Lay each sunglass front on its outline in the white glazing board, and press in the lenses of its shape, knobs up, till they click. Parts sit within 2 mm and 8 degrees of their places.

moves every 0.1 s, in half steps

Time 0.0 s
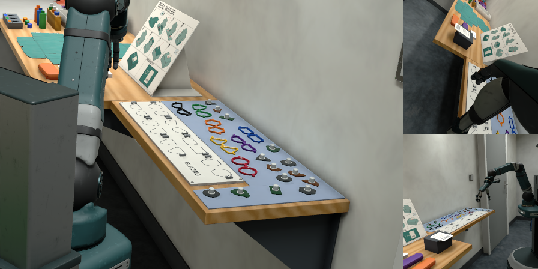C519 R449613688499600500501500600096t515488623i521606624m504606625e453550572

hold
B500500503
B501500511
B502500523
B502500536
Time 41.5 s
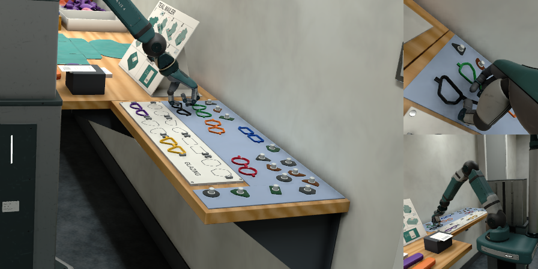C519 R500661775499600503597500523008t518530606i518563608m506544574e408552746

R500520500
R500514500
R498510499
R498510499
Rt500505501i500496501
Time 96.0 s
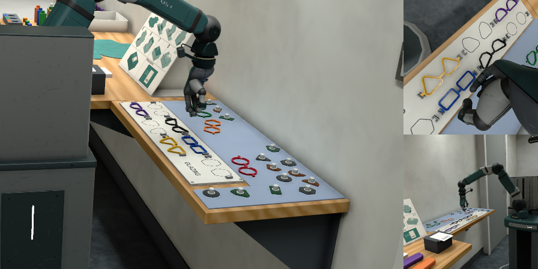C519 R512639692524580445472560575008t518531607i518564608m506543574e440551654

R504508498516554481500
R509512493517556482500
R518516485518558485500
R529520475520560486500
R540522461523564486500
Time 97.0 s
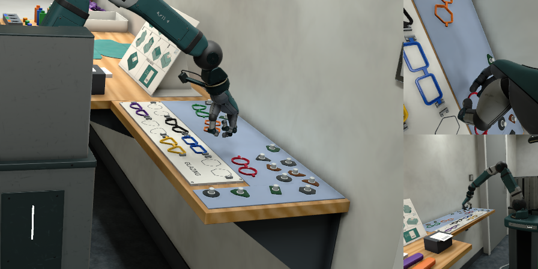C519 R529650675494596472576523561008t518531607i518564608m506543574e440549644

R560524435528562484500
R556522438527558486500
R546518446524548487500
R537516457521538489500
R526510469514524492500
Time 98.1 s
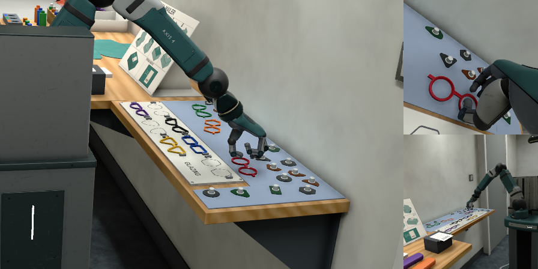C519 R545656660500600502599500514008t518531607i518564608m506543574e447551639

R504506512
R507512516500498500500
R507518516500498500500
R504522509
R501526505
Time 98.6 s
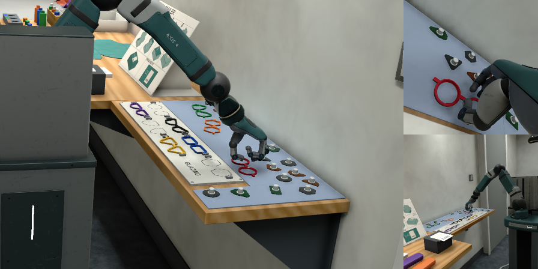C519 R546660663500600502599500515008t518531607i518564608m506543574e450553641

R499524502
R500522500
R500516500
R500510500
Rt499499500
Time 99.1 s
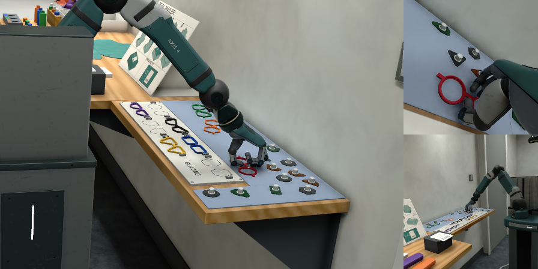C519 R547663663500600503599499515007t518531606i518563607m506543574e452555641

Rt500505501i500496501
hold
Rt500504501i500496501
Rt500502500i500496500
Ri501496500
Rt500498500i501496500
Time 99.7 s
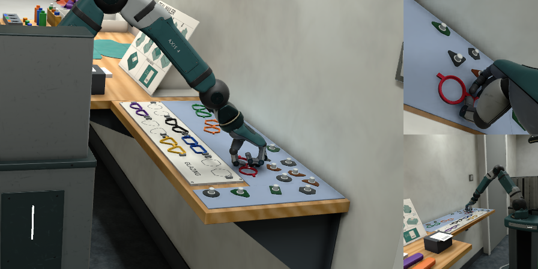C519 R547663663500600503599499515000t518536606i518558607m506543574e452555641

Rt500496501i500496501
Rt500496501i500497501
Ri500497501
Ri500496501
hold
Rt501506498i501496498m500500499
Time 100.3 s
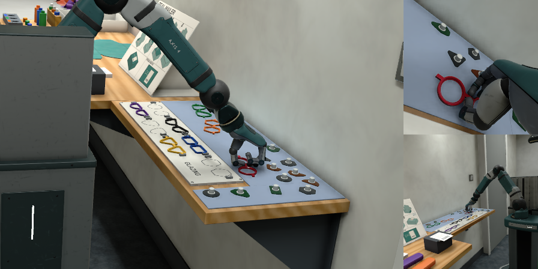C519 R547663663500600503599499515000t518533606i519553607m506543574e452555641

Rt501513494i502491494m500500497
Rt502518490i503487490
Rm500500497
Rt502517490i503485490m500500497
Rm500500497
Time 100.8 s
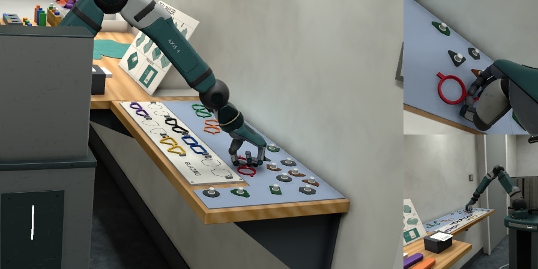C519 R547664663500600503599499515000t518535606i519553607m506543569e452555641

Rm500500497
hold
R498508499m500500497
R498504499
R498498499m500500497
R498492499
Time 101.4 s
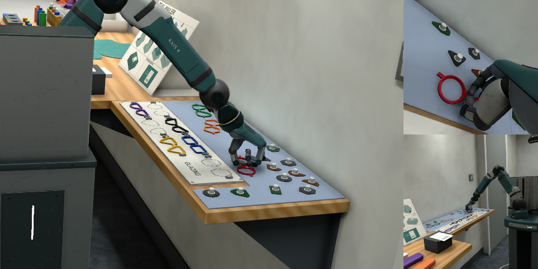C519 R547663663500600503599500515000t518536606i519553607m506543565e452555641

R498482499
R500472500i503484489m500501499
R496466502
R486462508500498500500
R470468519500496500500
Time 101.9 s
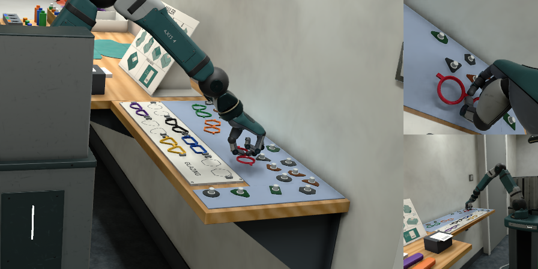C519 R544655664500600503599500516000t518535606i519552608m506544563e447552640

R448482532502494501500
R429496544502492501500
R415500552503488502500
R412500554503488502500
R418500551503488502500
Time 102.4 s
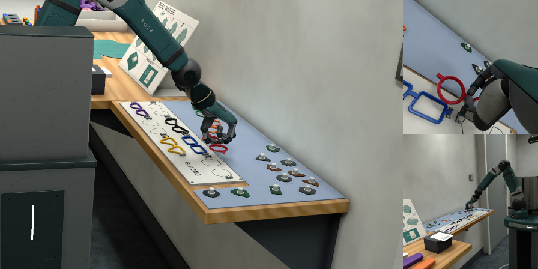C519 R525654676499600505597500525000t518535606i519552608m506544563e435546641

R435500543502490501500
R457502530501492503500
R475502518
hold
R497500505
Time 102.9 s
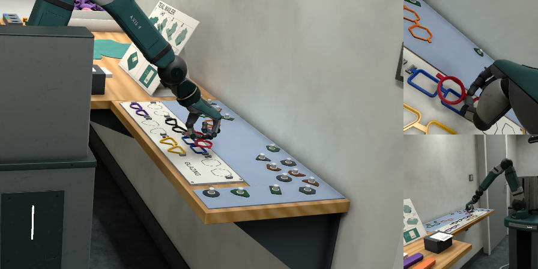C519 R516654681498600506595500530000t518535606i519552608m506544563e429544641

hold
R499500502500500500500
R500500500 B503500500
B510500500
B520500500
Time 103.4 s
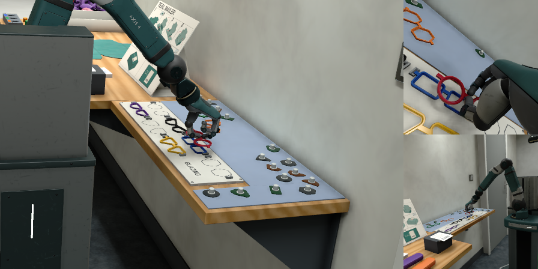C519 R516654684498600506595501530000t518535606i519552608m506544563e428544643

B531500500
B541500500
B550500501
B557500501
B563500501
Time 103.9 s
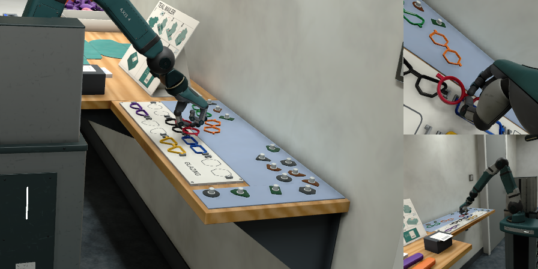C519 R506654708498600506595501530000t518535606i519552608m506544563e420544664

B566500500
B568500500
B569500501
B568500501
B564500501
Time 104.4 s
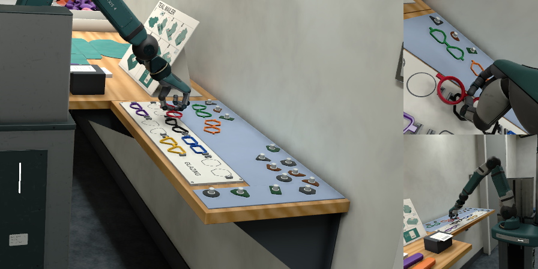C519 R493654742498600506595501530000t518535606i519552608m506544563e407544698

B558500500
B551500500
B544500500
B535500500
B525500500
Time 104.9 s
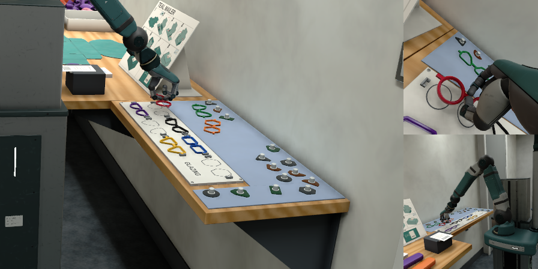C519 R485654764498600505595501530000t518535606i519552608m506544563e398544722

B514500500
hold
hold
hold
hold
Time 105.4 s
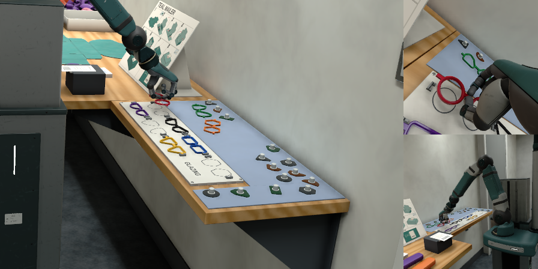C519 R484654766498600506595501530000t518535606i519552608m506544563e397544725

R499506497497496498500
R501512491495494497500
R500522493495494497500
R500528496
R499526497498498499500
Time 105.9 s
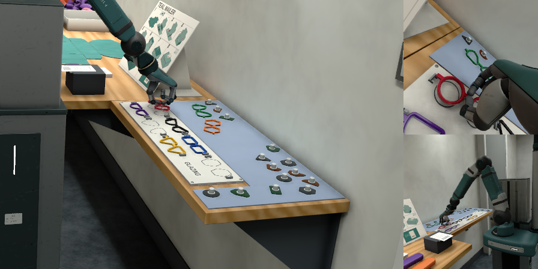C519 R484659765499600502594500534000t518535606i519552608m506544563e399545726

R501522498
R500516500
R500512500
R500508500
hold
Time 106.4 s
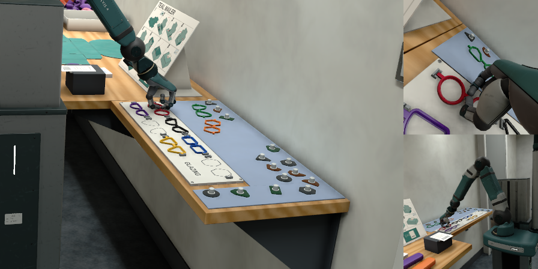C519 R484662765500600502594500534000t518535606i519552608m506544563e402546727

R500504500
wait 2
R500502500t501509495i502491494
Rt501500500i500499500
R500500500t500498500i500502500
Rt500496500i500504500
Rt499491501i499513500m500500502
Rm500500506
Rt500497500i499511500
